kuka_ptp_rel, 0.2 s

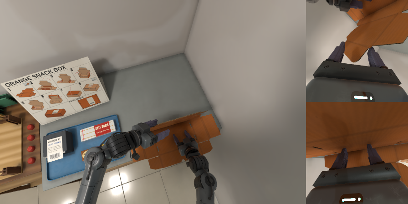R joints -25 -7 3 96 -25 -26 -17, 390 -112 21, 66 38 -65, -50 87 0, 59. L joints -28 -8 -3 127 -51 -42 29, 362 10 233, 57 -65 -50, 52 76 -40, 70. Torso joints 595. Base. Head 12 68. Camera 216 12 883, 37 8 -93, 21 -98 0

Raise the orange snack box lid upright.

R: PTP_REL {A1 0.18, A2 -0.09, A3 -0.09, A4 -0.29, A5 0.14, A6 0.11, A7 -0.12}
L: PTP_REL {A1 -7.72, A2 1.34, A3 -6.90, A4 1.67, A5 11.87, A6 1.23, A7 -17.17}
SET_torso({t1 0.8})
